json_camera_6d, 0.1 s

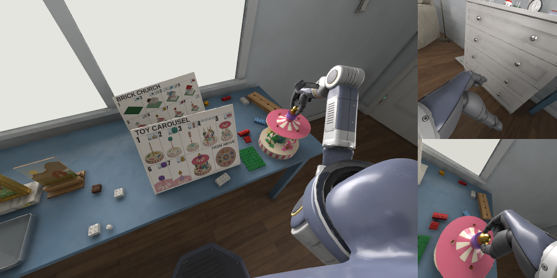R 370 -131 702, -1 63 77, -2 -77 63, 14, tips 9 24 125, 20 61 126, 7 45 70, -10 42 61, -22 41 55. L -413 708 496, -76 34 56, 13 -76 63, 96, tips 15 12 123, 21 -106 124, 4 -106 125, -13 -107 122, -28 -104 102. Base. Head -22 50. Camera 1464, 0 -64 -77
{"right": {"position": [0.370, -0.131, 0.702], "rotation": [-1.000, 0.009, -0.018, -0.019, -0.774, 0.633], "gripper": 0.014, "thumb": [0.009, 0.024, 0.125], "index": [0.020, 0.061, 0.126], "middle": [0.007, 0.045, 0.070], "ring": [-0.010, 0.042, 0.061], "little": [-0.022, 0.041, 0.055]}, "left": {"position": [-0.413, 0.708, 0.496], "rotation": [-0.639, -0.555, -0.533, 0.132, -0.761, 0.635], "gripper": 0.096, "thumb": [0.015, 0.012, 0.123], "index": [0.021, -0.106, 0.124], "middle": [0.004, -0.106, 0.125], "ring": [-0.013, -0.107, 0.122], "little": [-0.028, -0.104, 0.102]}, "base": [0.000, 0.000, 0.000], "head": [-0.379, 0.875]}

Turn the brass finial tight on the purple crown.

{"right": {"position": [0.370, -0.131, 0.701], "rotation": [-1.000, 0.009, -0.017, -0.018, -0.774, 0.633], "gripper": 0.000, "thumb": [0.017, 0.033, 0.123], "index": [0.017, 0.054, 0.123], "middle": [0.007, 0.045, 0.069], "ring": [-0.010, 0.042, 0.061], "little": [-0.021, 0.041, 0.055]}, "left": {"position": [-0.413, 0.708, 0.496], "rotation": [-0.639, -0.554, -0.533, 0.132, -0.762, 0.634], "gripper": 0.096, "thumb": [0.015, 0.012, 0.123], "index": [0.021, -0.106, 0.124], "middle": [0.004, -0.106, 0.125], "ring": [-0.013, -0.107, 0.122], "little": [-0.028, -0.104, 0.102]}, "base": [0.000, 0.000, 0.000], "head": [-0.378, 0.875]}
